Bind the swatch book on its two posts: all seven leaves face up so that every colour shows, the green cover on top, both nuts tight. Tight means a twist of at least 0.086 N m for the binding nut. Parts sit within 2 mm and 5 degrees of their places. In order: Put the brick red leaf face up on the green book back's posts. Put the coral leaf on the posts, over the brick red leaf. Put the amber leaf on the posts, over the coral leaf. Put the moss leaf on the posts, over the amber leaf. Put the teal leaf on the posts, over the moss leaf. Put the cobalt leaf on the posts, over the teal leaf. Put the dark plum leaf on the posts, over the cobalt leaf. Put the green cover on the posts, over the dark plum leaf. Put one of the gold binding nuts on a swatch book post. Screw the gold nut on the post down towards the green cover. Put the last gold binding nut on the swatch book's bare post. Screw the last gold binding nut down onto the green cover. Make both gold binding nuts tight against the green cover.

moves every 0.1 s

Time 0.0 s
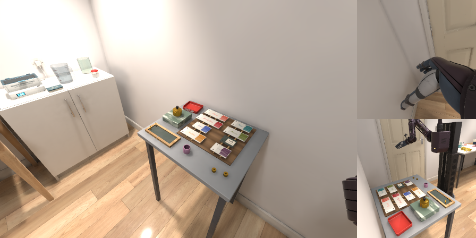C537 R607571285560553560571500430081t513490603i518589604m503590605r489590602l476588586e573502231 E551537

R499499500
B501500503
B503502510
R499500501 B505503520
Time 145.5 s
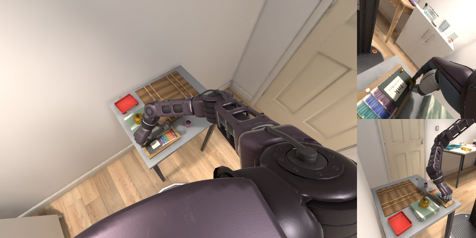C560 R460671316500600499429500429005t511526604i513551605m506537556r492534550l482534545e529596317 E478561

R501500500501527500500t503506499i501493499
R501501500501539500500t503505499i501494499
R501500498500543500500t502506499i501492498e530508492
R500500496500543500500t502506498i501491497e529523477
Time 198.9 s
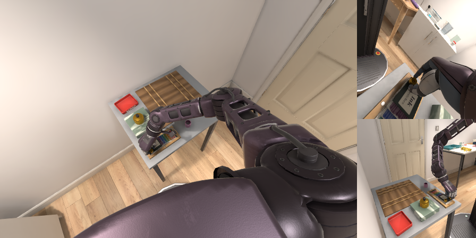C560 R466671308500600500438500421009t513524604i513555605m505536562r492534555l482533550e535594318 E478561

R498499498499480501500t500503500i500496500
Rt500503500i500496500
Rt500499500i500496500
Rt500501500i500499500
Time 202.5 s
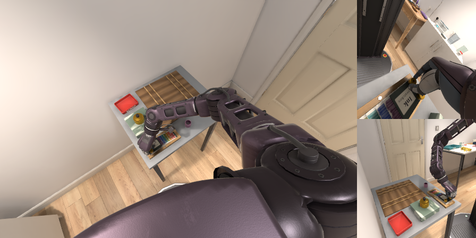C560 R466671308500600499447499415007t513526605i513554606m505536562r492533556l483533550e532594318 E478561

R500500499t500504499i501495499m500500499r500501499l500500499
Rt500506498i501494498m500500497r500500497l500500498
Rt500508498i501492498
R500500499500512500500m500500497l500500498
R500500499501531499500m500500497r500500498l500500498e523498501
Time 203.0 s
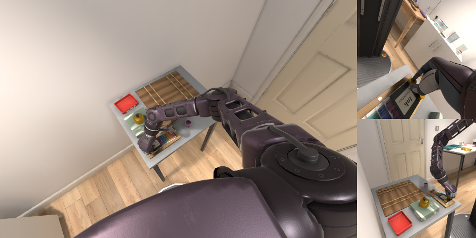C560 R466671308500600500442500419006t512526604i513553605m505537560r492533553l482533548e533594318 E478561

R500501499501542499500t501507498r500500498
R500500499500544500500m500500497r500500498l500500498e529501496
R500500498500543501500e530513486
R499500498500543501500m500500498r500501498l500501498
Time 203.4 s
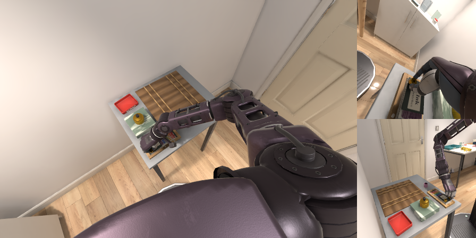C560 R466671308501600500408501461005t512527604i513552605m506537557r492533551l482533546e545596316 E478561

R499500498500543500500
R499500499500544500500
R499500499501546500500
R500500500501547500500t503507498r499501499
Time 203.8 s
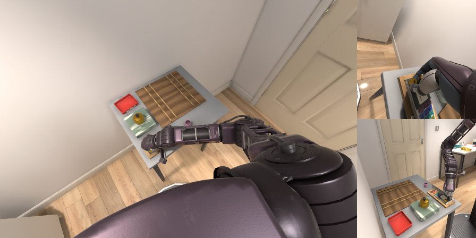C560 R465671308500600499405500532005t511527604i513552605m506537555r492534550l482534545e552610298 E478561

R501500500501548499500
R500500500501547499500
R500500499501540499500t501504499i500496499
R500501499501523499500t500501500i500499500
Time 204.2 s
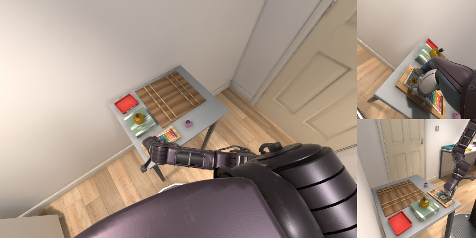C560 R465670308499600499445500583005t512527604i513552605m506537555r491535549l482534545e546622278 E478561

Rt500498500i500502500r501500500
R500501500500502499500t500496500i500504500
R500500500500494499500t500496500
R499500500500475500500i500503500r500499501
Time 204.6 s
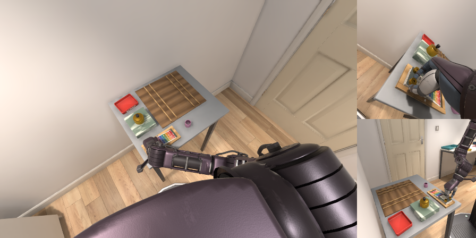C560 R466671308500600500450500587009t512524604i513555606m506537555r492535549l482534545e545623276 E478561

R499500500500459500500m500500502l500499502e523480542
R500500500500453500500t501499500r499500502l501498503
R500500500499453500500t501499500m500500505r500500502
R499500499499454500500m500500505r500501504l500499502
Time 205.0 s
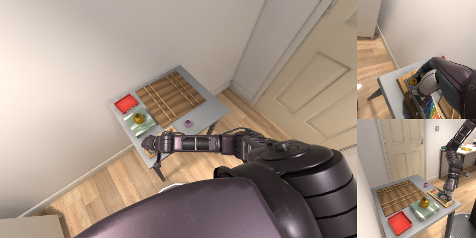C560 R465671308500600500407500536012t512522604i513557606m506537558r492534551l482532547e552612295 E478561

R499500499499455500500r500500503
R500500500499455500500l500500501
R500499501499457500500m500500501r500500502l500500501
R500499502500459500500
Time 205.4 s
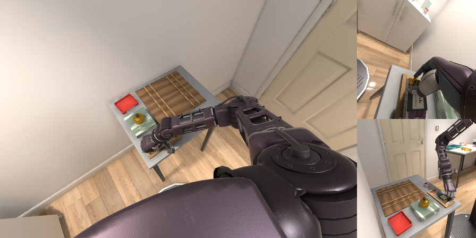C560 R465671307500600500404500472013t513522604i513557606m506536561r492534554l482532548e546596315 E478561

R500499502500459500500t500504500i500494500r500499502l500501502
R499499500499457500500
R498498498499457500500t500504500i500494500
R498498498499470500500t500504500i500499499
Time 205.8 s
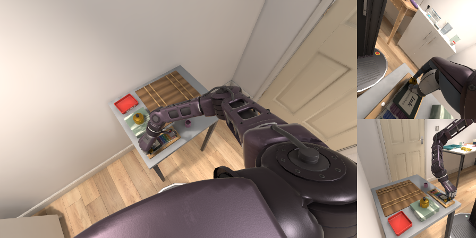C560 R466671308500600500439500421007t513525604i513554606m506536562r492534556l482533550e533593319 E478561

R499499499500488500500t500499500i501496499
Rt500504499i501493498r500500498l500500499
Rt500505498i501492498m500500497l500500498
R500500499500503500500r500500497
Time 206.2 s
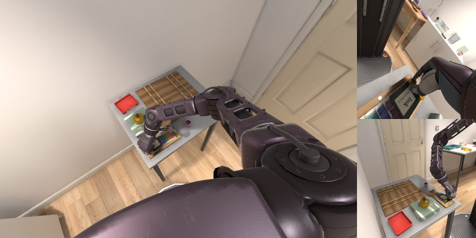C560 R465671308500600500447500415007t513525604i513552605m506536562r492533555l482533550e531594319 E478561

R500500499500518500500l501500498
R500501500501535499500t501505499m500500497r500500497l501500498e525496502
R501501500501543499500t502506499
R501500499500544500500i501493498m500500497r500500498l500500498e531507491
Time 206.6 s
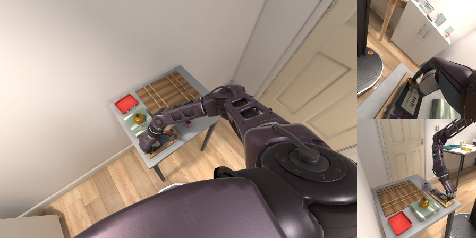C560 R466671308501600500417501444006t512526604i513552605m506537558r492533552l482533547e539592319 E478561

R500500498500544501500r500501498e535525476
R500500498500544501500m500501498l500501498
R500500498501546501500
R500500500501547500500
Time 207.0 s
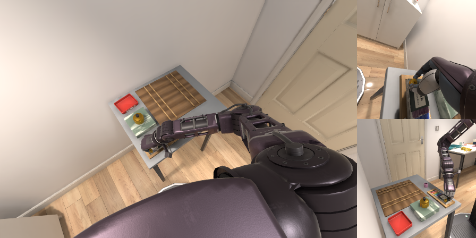C560 R465670308500600499400500497006t513526604i513552605m506537556r492534550l482534545e551605306 E478561

R500500501501547500500r499501499
R500500501501547500500
R500500500501547500500
R501500500501547499500i501494499
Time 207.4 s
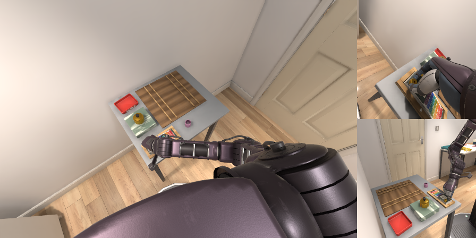C560 R465670308499600499427500568006t513526604i513551605m506538555r491535549l482534545e550619284 E478561

R501500499501534499500t500502499i500497499
R500500499501516499500t500499500i500501500
Rt500497500i500502500
Rt500496500i500504500
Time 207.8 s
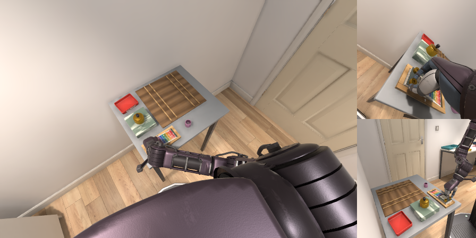C560 R466670308500600500451500587008t513525604i513553606m506538555r491535549l482534545e545623275 E478561

R500501500500486500500
R499500499500467500500t500498500e521484534
R499500500500456500500i500502500m500500502r500500502l500500501
R499500501500453500500m500499504
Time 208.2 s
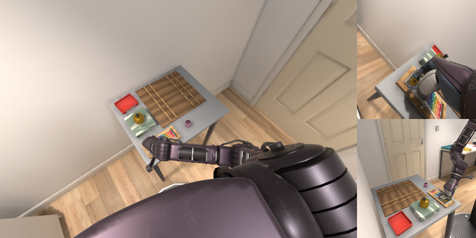C560 R465671308500600500421500561012t513522604i513556605m506538555r491535549l482534545e551618286 E478561

R499500500499453500500m500500505
R499499499499454500500m499500504r500500502l500500501
R500499500499454500500m499499503l501498503
R500499501499455500500t500499501m500499502
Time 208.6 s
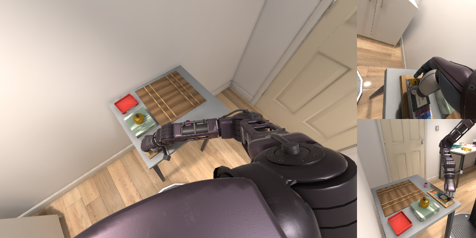C560 R465671307501600500400501496013t513522604i513558606m505537560r491535552l482534547e550604308 E478561

R500499502499457500500r500500502
R500499503500458500500m500500501l500500502
R499499501500457500500t500506500i500494500r500499503
R498498499499455501500
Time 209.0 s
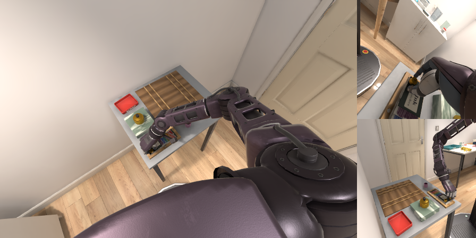C560 R466671308501600501422501438012t513522605i513557606m505536562r491535554l482532549e539594318 E478561

R498498498499463501500t500507500i500494500
R499499499499481500500t500506500i500499500
R500499499500494500500t500505499i501495499
Rt500507497i501491497m500500498r500500498l500501498
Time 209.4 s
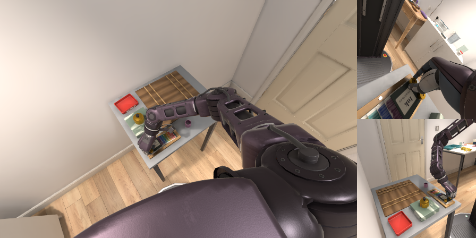C560 R466671308500600499447499415006t513527605i513554606m505536562r491534556l482533550e532594318 E478561

Rt500505498i501492498m500500497l501500498
Rt500506498i501492498r500500497
Rm500500497l501500498
R499500500500506500500t500507498r500500498
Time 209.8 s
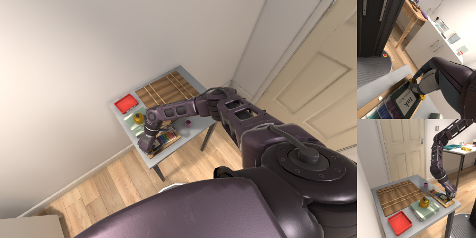C560 R466671308500600500446500416005t513526605i513552606m505536559r492534553l482533547e532594318 E478561

R499500500500523499500r500501498
R500500500501538499500e526496502
R500500499501544500500
R500500499500544501500e529507491
